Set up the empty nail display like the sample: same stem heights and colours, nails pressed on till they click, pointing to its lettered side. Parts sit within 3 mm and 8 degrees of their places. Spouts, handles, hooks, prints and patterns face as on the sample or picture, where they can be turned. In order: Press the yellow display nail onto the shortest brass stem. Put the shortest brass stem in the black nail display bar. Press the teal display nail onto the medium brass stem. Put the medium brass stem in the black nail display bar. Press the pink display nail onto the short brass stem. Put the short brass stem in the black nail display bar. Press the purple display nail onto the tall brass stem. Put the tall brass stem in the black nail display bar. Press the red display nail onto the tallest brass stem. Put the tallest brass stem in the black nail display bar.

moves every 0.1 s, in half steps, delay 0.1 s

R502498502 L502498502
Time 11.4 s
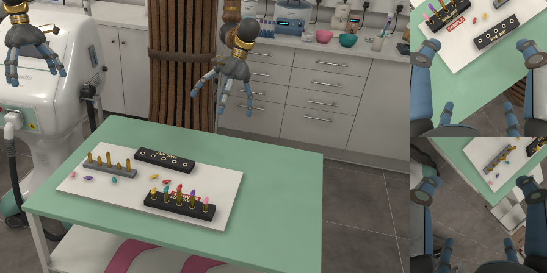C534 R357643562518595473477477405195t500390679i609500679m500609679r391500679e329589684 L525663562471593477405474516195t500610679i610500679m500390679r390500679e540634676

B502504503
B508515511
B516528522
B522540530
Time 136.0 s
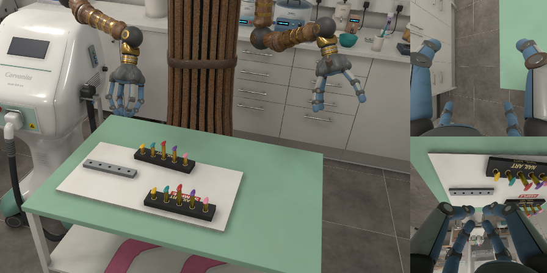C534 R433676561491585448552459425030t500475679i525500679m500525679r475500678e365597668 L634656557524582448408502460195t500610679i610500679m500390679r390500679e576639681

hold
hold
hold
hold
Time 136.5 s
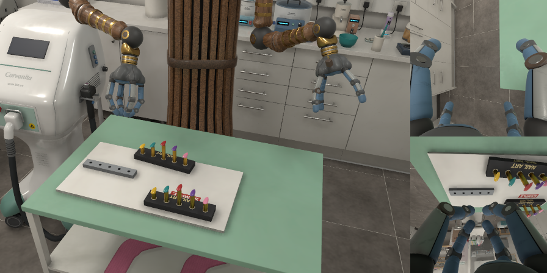C534 R433676561491585448552459425030t500475679i525500679m500525679r475500678e365597668 L634656557524582448408502460195t500610679i610500679m500390679r390500679e576639681

done
